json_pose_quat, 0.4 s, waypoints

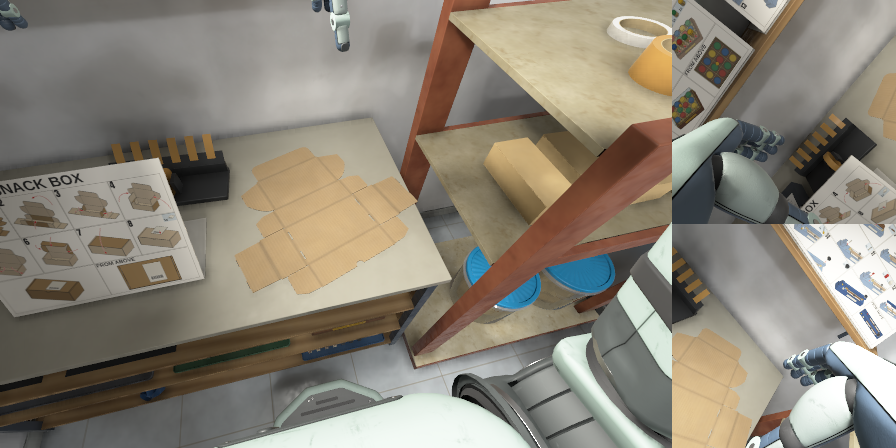R 462 -87 544, -1 0 -100, 100 1 -1, 81, tips 13 -10 103, 18 89 104, 3 90 105, -11 90 102. L 516 253 535, 0 0 -100, -100 0 0, 81, tips 13 10 103, 18 -89 104, 3 -89 105, -11 -90 102. Base. Head -13 55. Camera 123 -15 670, 55 -13 -82, -22 -98 0
{"right": {"position": [0.462, -0.087, 0.544], "rotation": [0.002, -0.703, -0.711, 0.003], "gripper": 0.081, "thumb": [0.013, -0.010, 0.103], "index": [0.018, 0.089, 0.104], "middle": [0.003, 0.090, 0.105], "ring": [-0.011, 0.090, 0.102]}, "left": {"position": [0.516, 0.253, 0.535], "rotation": [0.001, 0.707, -0.707, 0.000], "gripper": 0.081, "thumb": [0.013, 0.010, 0.103], "index": [0.018, -0.089, 0.104], "middle": [0.003, -0.089, 0.105], "ring": [-0.011, -0.090, 0.102]}, "base": [0.000, 0.000, 0.000], "head": [-0.224, 0.964]}

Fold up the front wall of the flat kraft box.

{"right": {"position": [0.539, -0.086, 0.460], "rotation": [0.046, -0.552, -0.832, 0.044]}, "left": {"position": [0.517, 0.254, 0.535]}}
